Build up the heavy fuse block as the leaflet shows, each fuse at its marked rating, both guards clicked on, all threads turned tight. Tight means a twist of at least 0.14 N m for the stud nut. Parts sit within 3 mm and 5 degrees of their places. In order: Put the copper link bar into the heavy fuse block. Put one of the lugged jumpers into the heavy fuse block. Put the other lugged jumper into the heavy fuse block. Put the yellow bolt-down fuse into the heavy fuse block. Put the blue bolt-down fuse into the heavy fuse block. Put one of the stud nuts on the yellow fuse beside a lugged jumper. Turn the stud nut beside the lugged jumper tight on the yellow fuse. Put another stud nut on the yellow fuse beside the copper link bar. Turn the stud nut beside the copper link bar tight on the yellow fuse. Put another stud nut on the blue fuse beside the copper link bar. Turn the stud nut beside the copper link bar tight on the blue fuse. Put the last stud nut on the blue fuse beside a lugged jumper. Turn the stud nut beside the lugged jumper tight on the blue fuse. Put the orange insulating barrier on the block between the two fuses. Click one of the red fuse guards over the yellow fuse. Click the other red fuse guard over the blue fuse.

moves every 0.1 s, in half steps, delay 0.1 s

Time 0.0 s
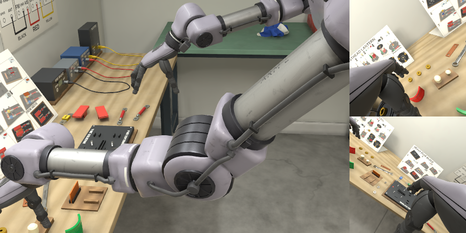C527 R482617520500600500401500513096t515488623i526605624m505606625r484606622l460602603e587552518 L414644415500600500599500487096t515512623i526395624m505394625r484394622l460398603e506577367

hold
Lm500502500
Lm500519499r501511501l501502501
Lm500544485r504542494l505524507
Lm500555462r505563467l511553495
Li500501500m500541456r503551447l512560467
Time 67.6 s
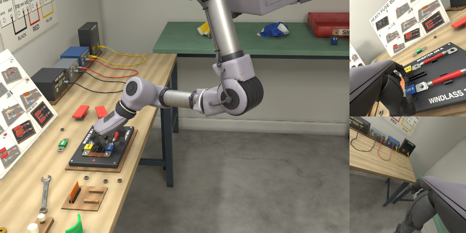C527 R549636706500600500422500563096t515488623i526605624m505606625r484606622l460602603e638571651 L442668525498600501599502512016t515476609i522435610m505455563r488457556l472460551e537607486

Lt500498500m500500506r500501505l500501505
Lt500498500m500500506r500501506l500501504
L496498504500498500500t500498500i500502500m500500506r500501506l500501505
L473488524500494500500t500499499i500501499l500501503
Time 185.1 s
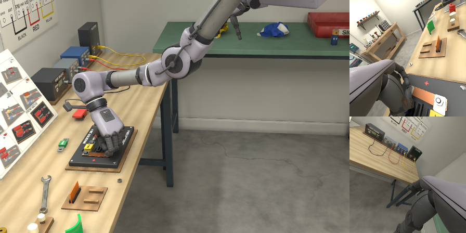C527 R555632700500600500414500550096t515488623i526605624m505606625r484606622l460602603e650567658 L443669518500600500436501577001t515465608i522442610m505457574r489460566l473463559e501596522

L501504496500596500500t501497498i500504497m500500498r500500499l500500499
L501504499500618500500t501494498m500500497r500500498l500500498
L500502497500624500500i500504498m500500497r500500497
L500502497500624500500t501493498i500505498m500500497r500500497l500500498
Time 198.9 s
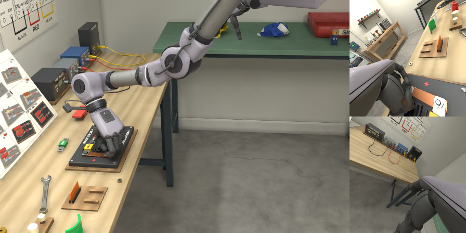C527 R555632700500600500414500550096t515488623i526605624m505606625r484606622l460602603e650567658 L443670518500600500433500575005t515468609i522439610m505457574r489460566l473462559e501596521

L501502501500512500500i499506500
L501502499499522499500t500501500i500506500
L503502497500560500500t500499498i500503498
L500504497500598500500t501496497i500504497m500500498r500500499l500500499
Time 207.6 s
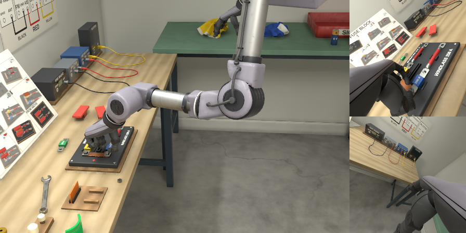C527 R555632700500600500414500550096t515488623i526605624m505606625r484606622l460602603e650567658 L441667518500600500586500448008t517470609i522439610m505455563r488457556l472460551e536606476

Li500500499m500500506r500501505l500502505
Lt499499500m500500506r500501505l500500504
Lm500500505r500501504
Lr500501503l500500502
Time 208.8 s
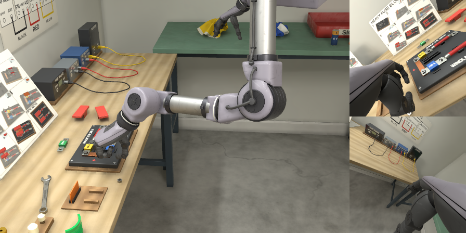C527 R555632700500600500414500550096t515488623i526605624m505606625r484606622l460602603e650566658 L450665501500600500600500498010t516471609i522436610m505456574r489460566l473463560e548603467

L518536464497466500500
L509532486499486499500
L501518496
L500510497
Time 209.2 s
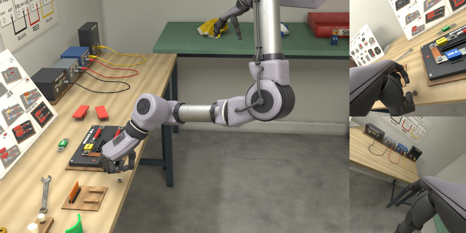C527 R555632700500600500414500550096t515488623i526605624m505606625r484606622l460602603e650567658 L454670492500600500597500525010t516471609i522436610m505456574r489460566l473463560e552603467

hold
hold
hold
L499514501500504500500
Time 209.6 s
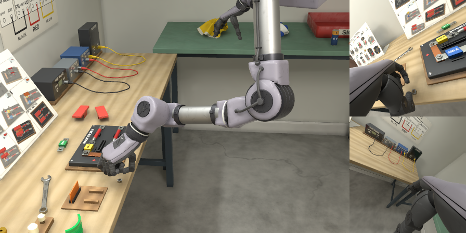C527 R555632700500600500414500550096t515488623i526605624m505606625r484606622l460602603e650567658 L454671492500600500597500525010t516471609i522436610m505456574r489460566l473463560e551603467

L499526501500508500500
L501528501500508500500
L500522500
L500516500
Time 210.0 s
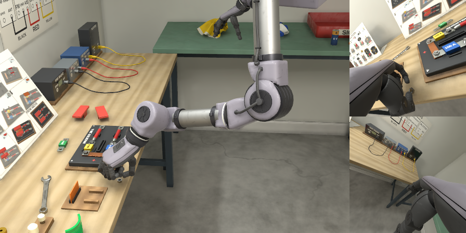C527 R555632700500600500414500550096t515488623i526605624m505606625r484606622l460602603e650567658 L454675492500600500598500521010t516471609i522436610m505456574r489460566l473463560e551604469

L499510501
hold
hold
hold
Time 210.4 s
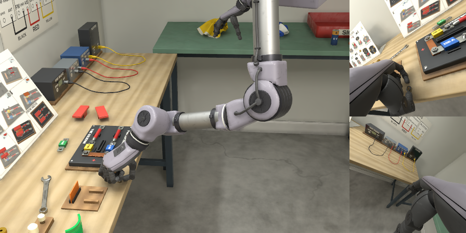C527 R555632700500600500414500550096t515488623i526605624m505606625r484606622l460602603e650567658 L454677492500600500598500520010t516471609i522436610m505456574r489460566l473463560e551604470

Lt500496500i500503500
L503500500t500494500i500505500
Lt500495500
Li500505500
Lt500498500i500505500
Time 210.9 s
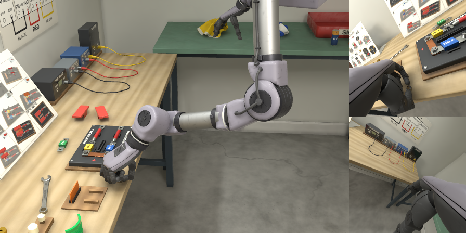C527 R555632700500600500414500550096t515488623i526605624m505606625r484606622l460602603e650567658 L454677492500600500598500520003t516466609i522440610m505456574r489460566l473463560e551604470

Li500505500
Lt500501499i500501499
Lt501498498i500502498m500500498r500500498l500500498
Lt501497498i500502498m500500497r500500497
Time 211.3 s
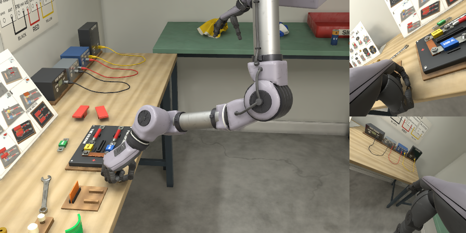C527 R555632700500600500414500550096t515488623i526605624m505606625r484606622l460602603e650567658 L454677492500600500598500520001t515466609i522443610m505456574r489460566l473463560e551604470

Lt501495498i500504498m500500497l500500497
Lm500500497r500500497
Lm500500497r500500497l500500498
Li500505498m500500497l500500498
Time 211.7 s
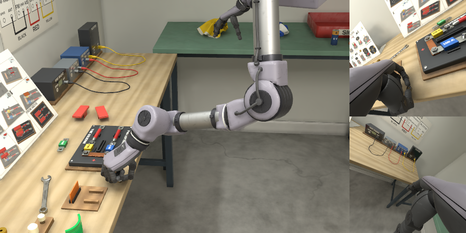C527 R555632700500600500414500550096t515488623i526605624m505606625r484606622l460602603e650567658 L454677492500600500598500521001t516466608i522443609m505456571r489460563l473463557e551604470

Lm500500497r500500497l500500498
hold
L500494500m500500497r500499497l500499498
L500484500
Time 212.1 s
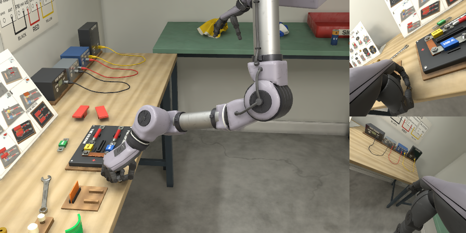C527 R555632700500600500414500550096t515488623i526605624m505606625r484606622l460602603e650567658 L454677492500600500598500521001t516466608i522444609m505456567r489460559l473463554e551604470

L499460504500494500500m500500497l500499498
L497430514500480500500m500499498r500499499l500499498
L492430532500458500500
L488456551500430500500
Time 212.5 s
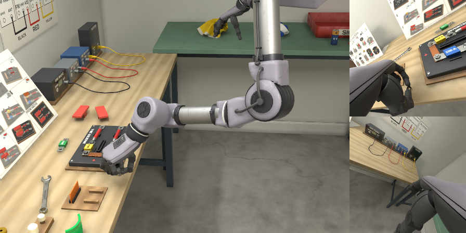C527 R555632700500600500414500550096t515488623i526605624m505606625r484606622l460602603e650567658 L454669493500600500597500526001t516466608i522444610m505456564r488459557l473461552e552604468

L483484566500412500500m500500499r500499499l500499499
L483494572499404501500
L485496570497404500500
L485496570499404499500
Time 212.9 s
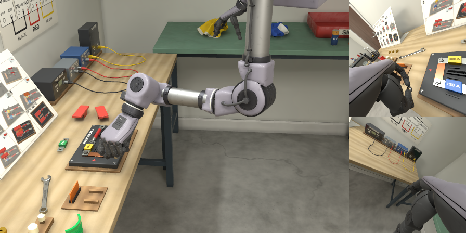C527 R555632700500600500414500550096t515488623i526605624m505606625r484606622l460602603e650567658 L451663504500600500568500574001t516466608i522444610m505455563r488457556l472460551e545611493

L483496572500404500500
L482496570500402500500
L483496572499402499500
L482494570499404499500
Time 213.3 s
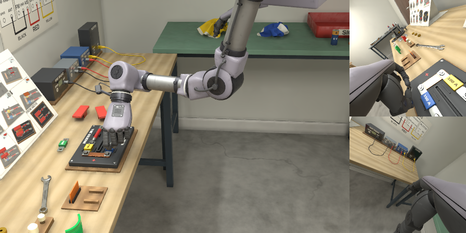C527 R555632700500600500414500550096t515488623i526605624m505606625r484606622l460602603e650567658 L448663519499600501506500600001t516466608i522444610m505455563r488457556l472460551e527608516

L485500565500412500500
L488514551501428499500
L494520534501450499500
L497514514501476499500
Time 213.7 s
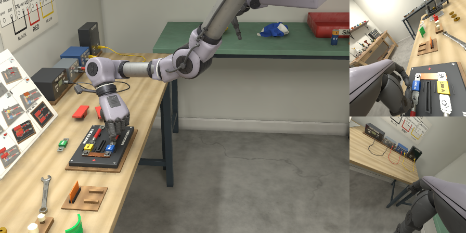C527 R555632700500600500414500550096t515488623i526605624m505606625r484606622l460602603e650567658 L445664532499600500447500585001t516466608i522444610m505455563r488457556l472460551e507597529

L501510504
L501508499
L500506500500502500500
hold
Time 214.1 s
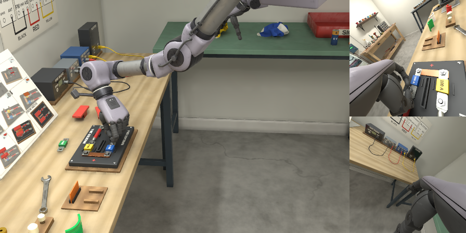C527 R555632700500600500414500550096t515488623i526605624m505606625r484606622l460602603e650567658 L445666533500600500438500579001t516466608i522444610m505455563r488457556l472460551e503594531

hold
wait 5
L499502501
L500504503
L501504501
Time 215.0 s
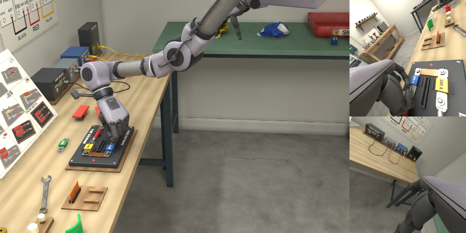C527 R555632700500600500414500550096t515488623i526605624m505606625r484606622l460602603e650567658 L445667533500600500439500579001t516466608i522444610m505455563r488457556l472460551e502594531

L501506501
L500508500
L500508500
L500506500
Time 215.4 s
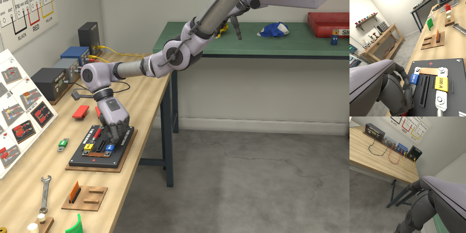C527 R555632700500600500414500550096t515488623i526605624m505606625r484606622l460602603e650567658 L445668534500600500439500579001t516466608i522444610m505455563r488457556l472460551e502593532

hold
hold
L499504499501546499500t501495498i500506496
L499504499501594499500t501493497i500508495
L501504499500620500500t501492497
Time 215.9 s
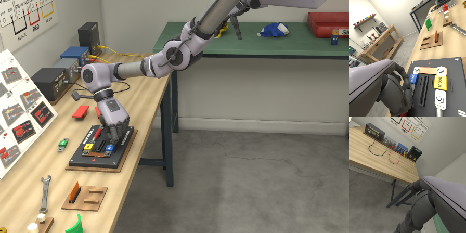C527 R554632700500600500414500550096t515488623i526605624m505606625r484606622l460602603e650567658 L444668533500600500448500585001t515466608i522443609m505455563r488457556l472460551e504595531

L501504499500626500500
L500504497500626500500
L500504497499628501500
L500504497500626503500t502493497
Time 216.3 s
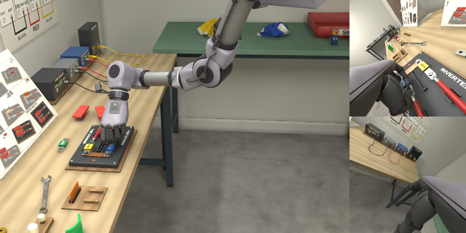C527 R555632700500600500414500550096t515488623i526605624m505606625r484606622l460602603e650567658 L444668533501600501531499595001t515465608i522443609m505455563r488457556l472460551e526606525

L499504496501628501500
L497504497500626500500
L497502497499626501500
L499502499500626503500
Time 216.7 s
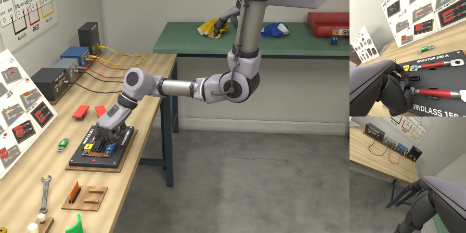C527 R555632700500600500414500550096t515488623i526605624m505606625r484606622l460602603e650566658 L444669533501600500593499536002t515466608i522444609m505455563r488457556l472460551e541611511

L497502497501622501500
L497502500501620501500
L497502500501620501500
L499504501500624500500
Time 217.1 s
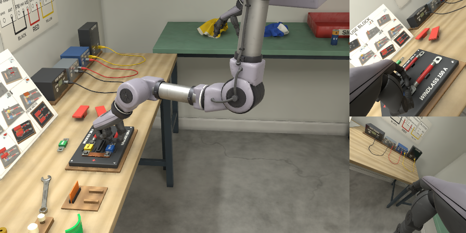C527 R555632700500600500414500550096t515488623i526605624m505606625r484606622l460602603e650566658 L443669533501600499588499452002t516466608i522444609m505455563r488457556l472460551e539610493

L497504503501624499500
L499502501501628499500
L499502501503628500500
L500502503501630499500
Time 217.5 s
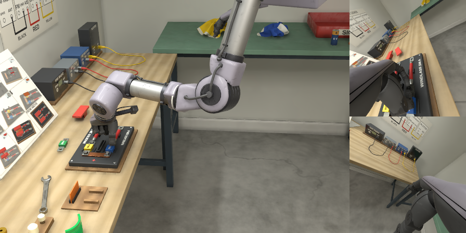C527 R555632700500600500414500550096t515488623i526605624m505606625r484606622l460602603e650567658 L443669534500600499520499402002t516467608i522444608m505455563r488457556l472460551e520605485

L500502503501626499500
L500502503501626499500
L501502501501624499500
L501502501499626499500
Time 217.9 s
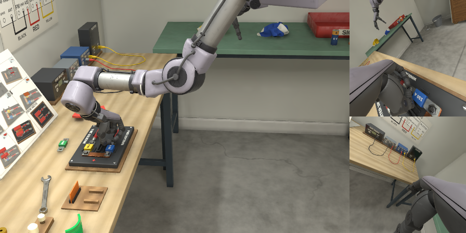C527 R555632700500600500414500550096t515488623i526605624m505606625r484606622l460602603e650567658 L444669534499600500434499424002t516466607i522443609m505455563r488457556l472460551e500598502

L504502501499626499500
L503500503499588499500
L501500501499540499500
hold
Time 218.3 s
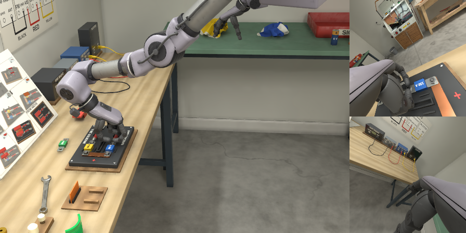C527 R555632700500600500414500550096t515488623i526605624m505606625r484606622l460602603e650567658 L444669534500600500400500493001t516466608i522443609m505455563r488457556l472460551e489587522

hold
L501498501t500494498i499508496
L501496501t500497499i500503498
L500496503500496500500t500500499i500499500
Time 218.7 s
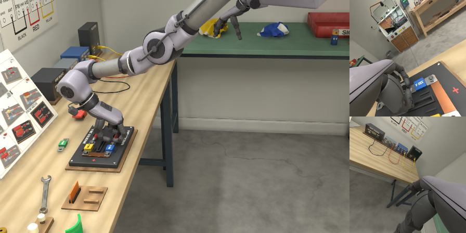C527 R555632700500600500414500550096t515488623i526605624m505606625r484606622l460602603e650567658 L444669534500600500400500498001t516466608i522443609m505455563r488457556l472460551e489586523

L500498503500484500500t500500499
L499500501500444500500t500501499i500498500
L497502497500404500500t500502500i500497500m500501503r500501503l500501502
L496500496500382500500t500502501m500501506r500501505l500501504
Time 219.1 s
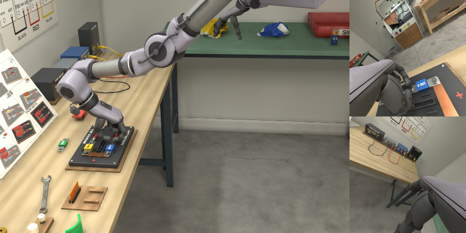C527 R555632700500600500414500550096t515488623i526605624m505606625r484606622l460602603e650566658 L444668535500600500402500481002t516466607i522442609m505455563r488457556l472460551e490589520

L497500497503376500500r500501505l500501504
L499500499503376500500m500500506r500501505l500501504
L497500497503374500500m500500505r500501504l500501504
L497500497503374500500m500500504r500501504l500501504
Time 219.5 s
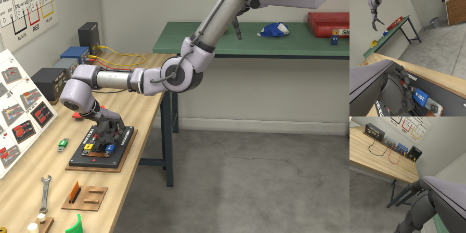C527 R555632700500600500414500550096t515488623i526605624m505606625r484606622l460602603e650566658 L443668534500600499449499414005t516468608i522440609m505456569r488459561l473461555e503600498

L497500497501376501500m500500503
L500500497501374501500
L500500497503376503500r500500501l500500501
L500500497501376504500
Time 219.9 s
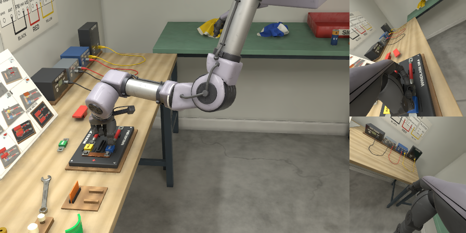C527 R555632700500600500414500550096t515488623i526605624m505606625r484606622l460602603e650566658 L443668534502600499535498406005t516468608i522440609m505457574r489460565l473462559e523606485

L500498497500376503500
L501498499500376503500
L503500497497376503500
L503500500497378503500
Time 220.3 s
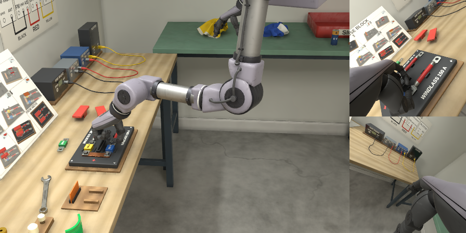C527 R555632700500600500414500550096t515488623i526605624m505606625r484606622l460602603e650567658 L443668533502600501595499468005t516468608i522440609m505457574r489460566l473462560e540611495

L501498501497374503500
L503498500496376501500
L503498500497378500500
L501498501497376500500
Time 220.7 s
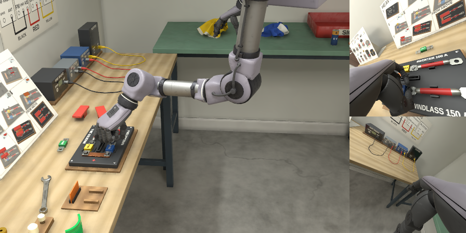C527 R555632700500600500414500550096t515488623i526605624m505606625r484606622l460602603e650567658 L444668532501600501585499552005t516468608i522440609m505457574r489460566l473462560e540610513

L503498503497376500500
L501498504497376500500
L503500503497376497500
L500502503497378497500
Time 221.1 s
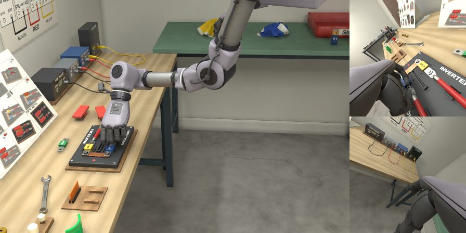C527 R555632700500600500414500550096t515488623i526605624m505606625r484606622l460602603e650567658 L445669533499600502514499599005t516468608i522440609m505457574r489460566l473462560e523605527

L500500503497384497500
L500498500497424497500i500499501
hold
L504502499501494499500
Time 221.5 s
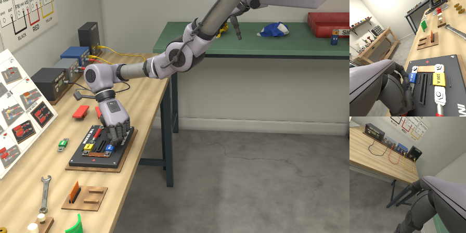C527 R554632700500600500414500550096t515488623i526605624m505606625r484606622l460602603e650567658 L444669534499600500444500583005t516468608i522440609m505457574r489460566l473462560e503594532

L501500501
hold
Lt500498500i500502500
L500500500499502499500t500495500i500505500
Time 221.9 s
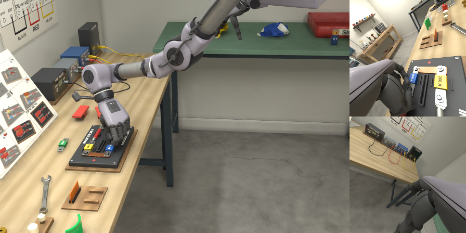C527 R555632700500600500414500550096t515488623i526605624m505606625r484606622l460602603e650567658 L445669534500600500441500581005t516468608i522439610m505457574r489460566l473462560e502594531

L500502500500506500500
L500502500500512500500t500501500i500505500
L501502499500522500500t500500499i500503498
L500502497500558500500t501497498i500504497m500500499r500500499l500500499
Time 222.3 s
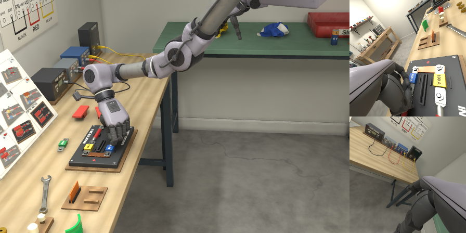C527 R555632700500600500414500550096t515488623i526605624m505606625r484606622l460602603e650567658 L445669533500600500446500584001t516466609i522443610m505457574r489460566l473462560e503594532

L500502497501598501500t501494498i500504497m500500497r500500497l500500498
L501504499500618500500l500500497
L500504497500622500500i500505498m500500497r500500497
L500504497499622501500t501494498i500506498m500500497r500499498l500500498
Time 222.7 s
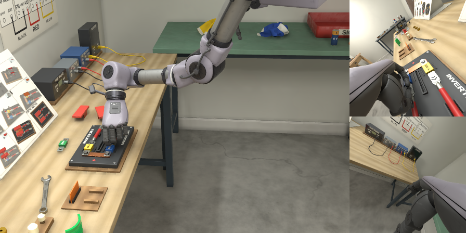C527 R555632700500600500414500550096t515488623i526605624m505606625r484606622l460602603e650567658 L444669533501600501511499599001t516466608i522443609m505456571r489460563l473462557e518603528

L499504496499622501500t501493498r500499498l500499498
L497504497500622500500
L497504497501622501500
L497504497501622501500
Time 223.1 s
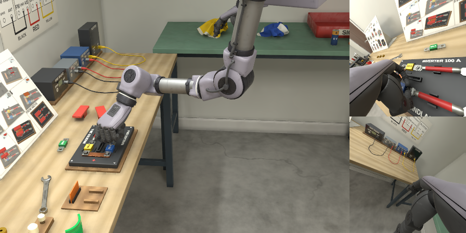C527 R555632700500600500414500550096t515488623i526605624m505606625r484606622l460602603e650567658 L444669533501600500583499556001t515466608i522444609m505456569r488459561l473461555e537610517

L497504497501624501500t502494498i500504498m500500499r500500499l500500499
L496504499501622501500
L497504500501622501500i500503498m500500501r500501500l500500501
L497504500501622501500
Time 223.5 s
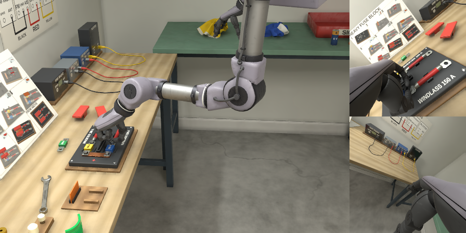C527 R555632700500600500414500550096t515488623i526605624m505606625r484606622l460602603e650566658 L443669533501600500596499473001t516467608i522444609m505456568r488459560l473461554e542611500

L496504501501624501500
L497504503501622499500
L499504504501624499500
L499504504501622499500
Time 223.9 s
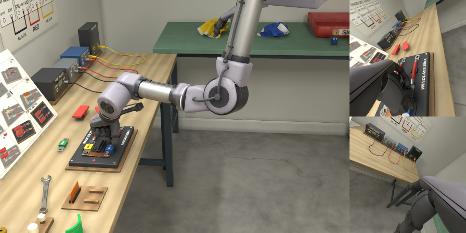C527 R555632700500600500414500550096t515488623i526605624m505606625r484606622l460602603e650567658 L443669534500600499541499409001t516467608i522444609m505456569r489460561l473461556e528607485

L500502503501622499500
L501502504503626497500
L501504504503624497500t499495498r500500501
L503504503501622499500
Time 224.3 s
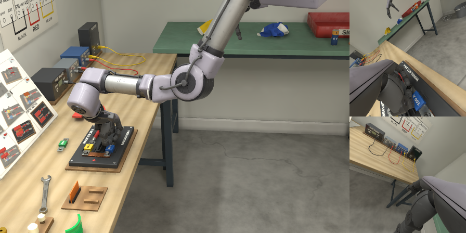C527 R555632700500600500414500550096t515488623i526605624m505606625r484606622l460602603e650567658 L443669534499600500456499410001t517466608i522443609m505456569r489460561l473461556e507601493

L503502503499624499500
L504502501499626499500
L504500501499618499500
L504500501499574499500
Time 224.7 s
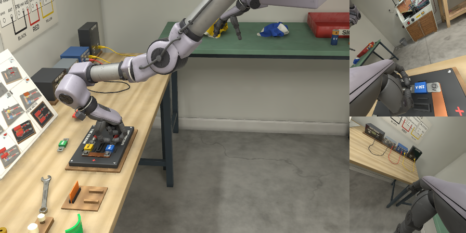C527 R555632700500600500414500550096t515488623i526605624m505606625r484606622l460602603e650567658 L444669534499600501403499475001t515465607i522442609m505456569r489460562l473461556e492591516

L504500501499532499500i500506498m500500499r500499499
Lt501495499i499507498l500500499
Lt501494498i499507497
L500502500t501495498i499505497m500500499r500500499
